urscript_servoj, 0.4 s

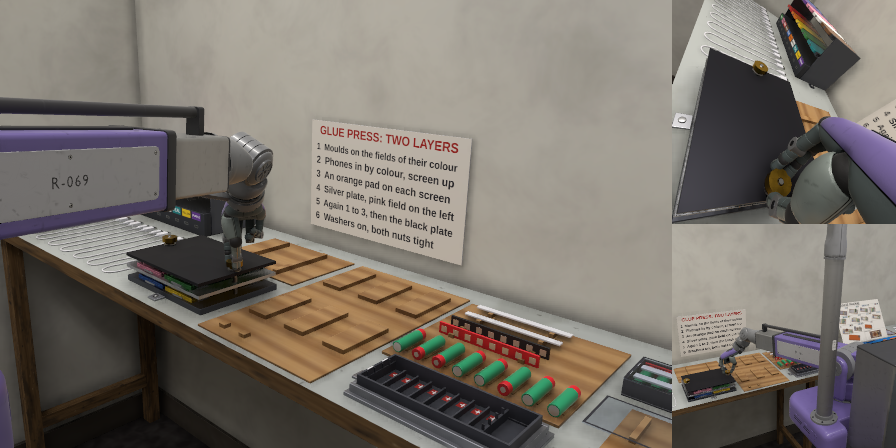R joints -18 85 107 25 -57 -45, 657 282 877, -1 0 -100, 58 81 -1, 20, tips 13 30 121, 25 65 123, 8 65 123, -8 29 69, -16 30 59. Torso joints 633. Base. Camera 0 -559 1237, 71 65 -27, 68 -74 2
servoj([-0.3163, 1.4775, 0.107, 0.4430, -0.9872, -0.7879])
rq_move(200)
set_thumb([0.013, 0.030, 0.121])
set_index([0.025, 0.065, 0.123])
set_middle([0.008, 0.065, 0.123])
set_ring([-0.008, 0.029, 0.069])
set_little([-0.016, 0.030, 0.059])
set_torso([0.633])
set_base([0.000, 0.000, 0.0000])

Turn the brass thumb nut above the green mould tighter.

servoj([-0.4790, 1.4730, 0.083, -0.3043, -0.8907, 0.5068])
rq_move(241)
set_thumb([0.021, 0.063, 0.105])
set_index([0.021, 0.046, 0.117])
set_middle([0.006, 0.046, 0.115])
set_ring([-0.008, 0.029, 0.064])
set_little([-0.016, 0.031, 0.057])
